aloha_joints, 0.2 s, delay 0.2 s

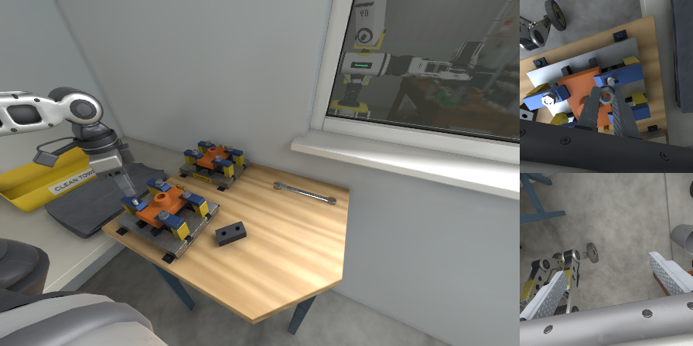R joints 117 101 -94 124 -81 111 -150, 269 -419 206, 0 0 -100, -7 -100 0, 110. L joints 51 111 -55 115 101 -82 157, 270 489 147, 0 0 -100, 50 87 0, 18. Torso joints 429. Base. Camera 118 37 455, 71 34 -61, 43 -90 0
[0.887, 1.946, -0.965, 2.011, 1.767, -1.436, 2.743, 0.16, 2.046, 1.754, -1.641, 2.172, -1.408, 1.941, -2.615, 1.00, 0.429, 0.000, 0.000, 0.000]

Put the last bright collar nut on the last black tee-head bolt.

[0.906, 1.953, -1.024, 1.982, 1.752, -1.409, 2.734, 0.00, 2.046, 1.754, -1.641, 2.173, -1.408, 1.941, -2.614, 1.00, 0.429, 0.000, 0.000, 0.000]
